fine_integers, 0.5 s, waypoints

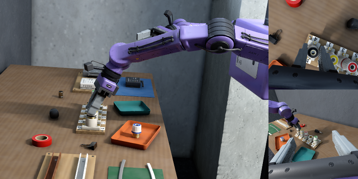R 473 -235 1064, 82 54 -16, 56 -82 13, 94. L 727 115 884, 44 3 -90, 6 -100 0, 30. Camera 864 1572 1412, -18 -94 -29, -98 17 7
47334,-23512,106444,-20556,-7670,-18163,9400,72726,11510,88376,-30462,-937,-7055,3022

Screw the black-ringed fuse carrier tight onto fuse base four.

47366,-23476,106464,-20567,-7680,-18164,9400,72684,11461,88289,-29113,15061,-6610,21
